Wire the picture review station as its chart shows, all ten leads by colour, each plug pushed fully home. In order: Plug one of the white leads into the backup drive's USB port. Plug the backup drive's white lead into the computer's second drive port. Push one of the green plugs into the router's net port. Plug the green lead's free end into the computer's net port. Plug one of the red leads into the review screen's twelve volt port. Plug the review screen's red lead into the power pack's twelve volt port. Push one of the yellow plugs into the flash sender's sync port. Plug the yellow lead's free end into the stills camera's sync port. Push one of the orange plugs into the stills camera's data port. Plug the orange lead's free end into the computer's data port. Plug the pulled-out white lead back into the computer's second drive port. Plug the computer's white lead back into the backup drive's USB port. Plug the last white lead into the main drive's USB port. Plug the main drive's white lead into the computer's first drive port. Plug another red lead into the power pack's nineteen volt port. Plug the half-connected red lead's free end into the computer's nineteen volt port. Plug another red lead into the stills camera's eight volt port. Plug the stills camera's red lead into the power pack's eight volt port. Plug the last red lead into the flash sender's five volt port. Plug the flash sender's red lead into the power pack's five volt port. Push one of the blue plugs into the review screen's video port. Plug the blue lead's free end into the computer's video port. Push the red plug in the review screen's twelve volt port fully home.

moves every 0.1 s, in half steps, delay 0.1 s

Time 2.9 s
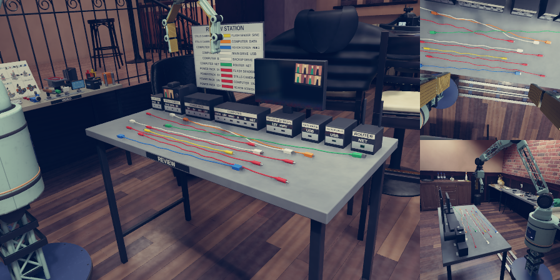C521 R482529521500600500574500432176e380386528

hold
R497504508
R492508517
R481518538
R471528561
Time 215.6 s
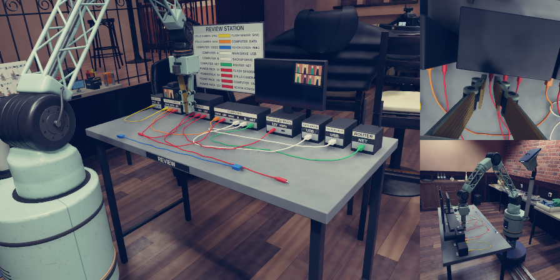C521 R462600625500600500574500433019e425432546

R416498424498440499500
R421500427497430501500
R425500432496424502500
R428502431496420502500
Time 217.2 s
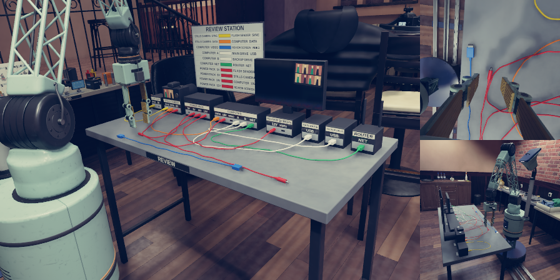C521 R415599583500600500570500572056e401413525

hold
hold
R497514501498506499463
R496528500498510499500
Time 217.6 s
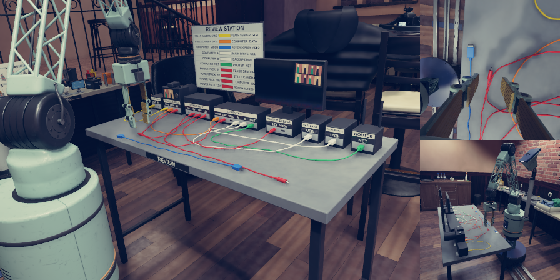C521 R415600583500600500570500571056e401413525

R497542501500510500500
R499544497502510501500
R498538499
R498524499500502500500
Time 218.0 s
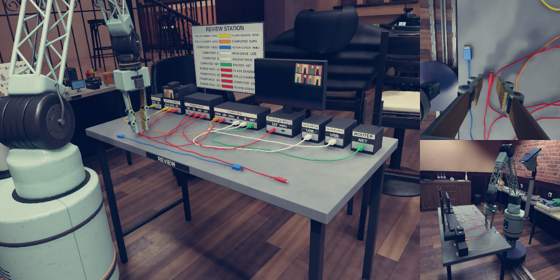C521 R415609582500600500575500566020e403418533

R498510499
R500504500
hold
R500500500500500500481
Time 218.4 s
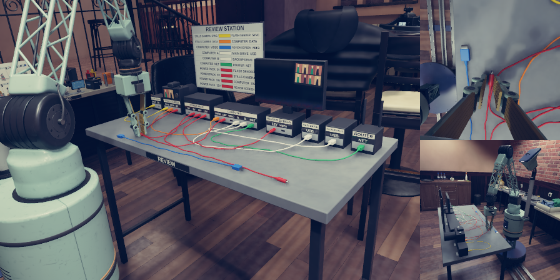C521 R415611582500600500576500565019e403419535

R500500500
hold
hold
hold
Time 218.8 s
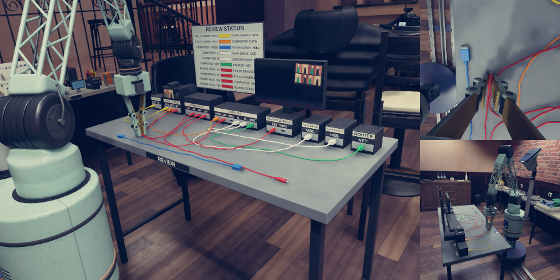C521 R415611582500600500576500565011e403419535

hold
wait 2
R500488500
R501472503
R500450512500506500500
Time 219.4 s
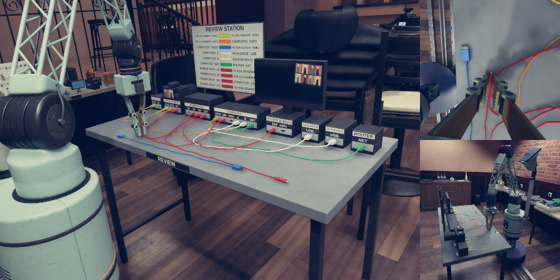C521 R415609582500600500576500565010e402417532

R500440531500516500500
R498456563499534502500
R497484595499552502500
R497500611497558501500
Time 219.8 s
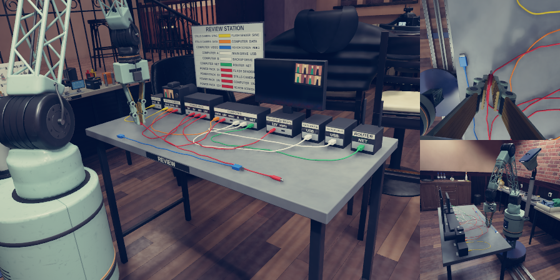C521 R415599592500600500587500550010e400416531

R497502614501560498500
R497504614506560499500
R497504611506560499500
R498502612506560499500
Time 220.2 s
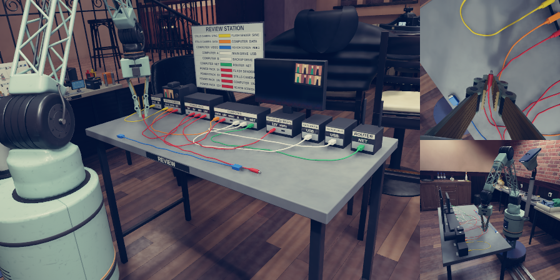C521 R414599616500600498600500507010e400425545

R497504614504558500500
R497504611504558500500
R497506611506560499500
R498506609506556499500
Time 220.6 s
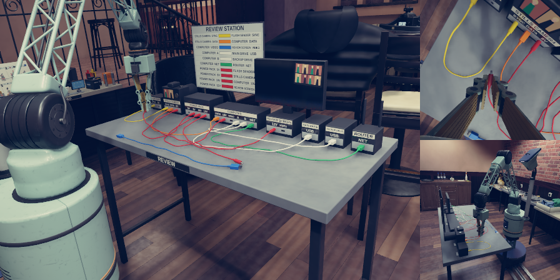C521 R413599640500600497593499463010e399436558

R499508608506550499500
R501514600506538499500
R503522589506524499500
R504526573
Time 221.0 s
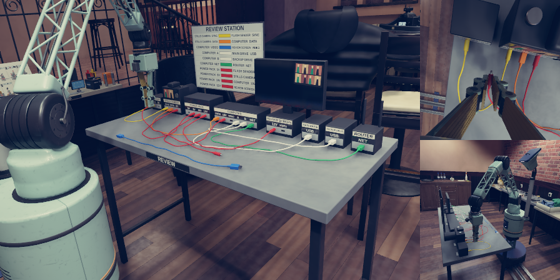C521 R413601663500600497575498434010e399449571

R504526557507502500500
R507522535
R507516519504500500500
hold
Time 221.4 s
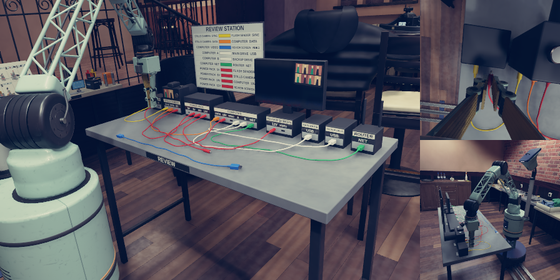C521 R414606673500600499573499432010e400456577

R502504501
hold
hold
hold
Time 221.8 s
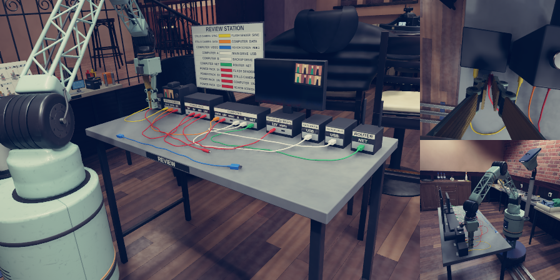C521 R415607674500600500573500432010e401456577

R504500505
R507498507
R510500511
R510500511
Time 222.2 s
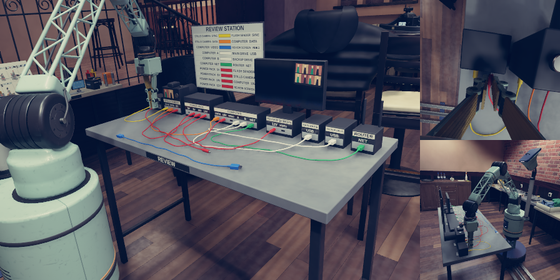C521 R416606675500600499573500432010e401457578

R510500511
R510500511
R512500515
R514500516
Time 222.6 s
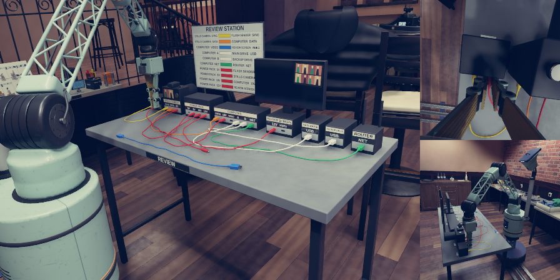C521 R417606676499600498573499432010e402459579

hold
hold
R508500510505500496500
R505500508
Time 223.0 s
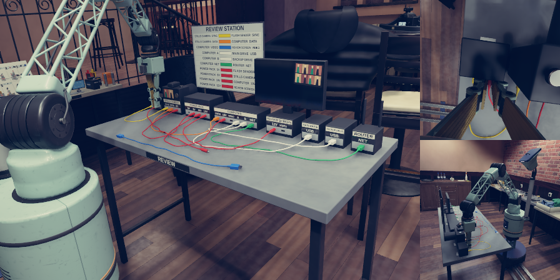C521 R417606677499600498573499432010e403459579

R499500502
R497500498
R498500496
hold
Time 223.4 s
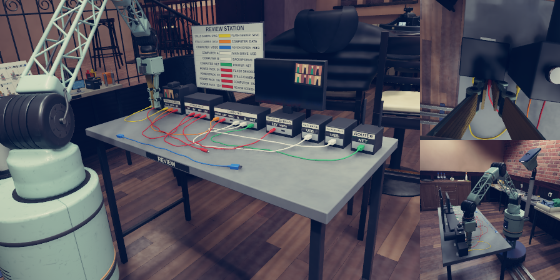C521 R417606676500600501573500432010e402458578

hold
R499500497500500500515
R498500496500500500509
hold
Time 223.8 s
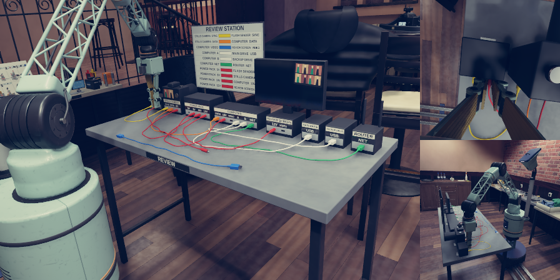C521 R417606676500600500573500432014e402458578

hold
R500494500
R498482499
R497470486
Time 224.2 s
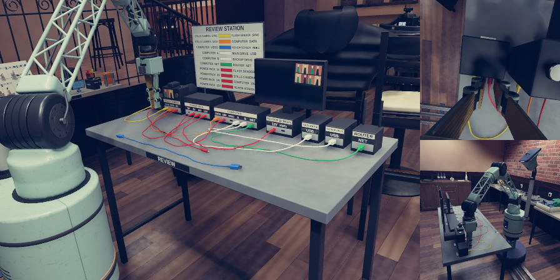C521 R417606676500600500573500432020e402457577

R492464460
R493468427500504500536
R504480399499512502500
R521494383497520501500
